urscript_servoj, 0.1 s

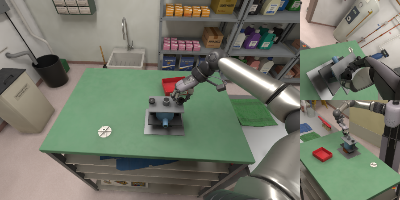R joints 111 79 70 91 -52 -76 -70, 451 -305 162, 0 0 -100, 24 97 0, 20, tips 13 22 104, 20 55 106, 5 56 105, -8 35 48. Torso joints 824. Base. Head -22 48. Camera 123 -32 615, 62 -25 -74, -38 -93 0
servoj([1.9306, 1.3796, 1.2228, 1.5834, -0.9030, -1.3209, -1.2177])
rq_move(190)
set_thumb([0.013, 0.022, 0.104])
set_index([0.020, 0.055, 0.106])
set_middle([0.005, 0.056, 0.105])
set_ring([-0.008, 0.035, 0.048])
set_torso([0.824])
set_base([0.000, 0.000, 0.0000])
set_head([-0.3855, 0.8369])

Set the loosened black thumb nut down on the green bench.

servoj([1.9542, 1.3855, 1.2326, 1.5893, -0.9080, -1.3375, -1.1831])
rq_move(238)
set_thumb([0.014, 0.035, 0.101])
set_index([0.019, 0.047, 0.103])
set_middle([0.005, 0.050, 0.103])
set_ring([-0.008, 0.035, 0.047])
set_base([0.000, 0.000, 0.0001])
